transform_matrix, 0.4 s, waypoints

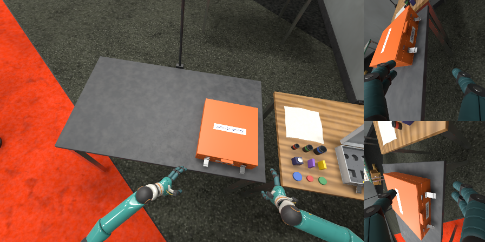R 529 -200 157, 66 -1 -75, -75 0 -66, 115, tips 0 -67 145, 12 66 147, -12 65 146. L 466 240 111, 49 -63 -59, -78 -3 -62, 115, tips 0 67 146, 12 -65 147, -12 -65 147. Base. Camera 285 253 1124, 46 4 -89, 18 -98 5
right matrix: -0.003 -0.753 0.658 0.529 -1.000 -0.003 -0.008 -0.200 0.008 -0.658 -0.753 0.157; gripper: 0.115; thumb: 0.000 -0.067 0.145; index: 0.012 0.066 0.147; middle: -0.012 0.065 0.146
left matrix: -0.376 -0.784 0.495 0.466 -0.772 -0.031 -0.634 0.240 0.512 -0.620 -0.594 0.111; gripper: 0.115; thumb: 0.000 0.067 0.146; index: 0.012 -0.065 0.147; middle: -0.012 -0.065 0.147
base: 0.000 0.000 0.000

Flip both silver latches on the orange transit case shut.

right matrix: -0.014 -0.683 0.730 0.542 -1.000 0.006 -0.014 -0.163 0.006 -0.730 -0.683 0.135; index: 0.012 0.065 0.146
left matrix: -0.467 -0.598 0.652 0.521 -0.881 0.252 -0.401 0.175 0.075 -0.761 -0.644 0.114; thumb: 0.000 0.066 0.146; middle: -0.012 -0.066 0.147
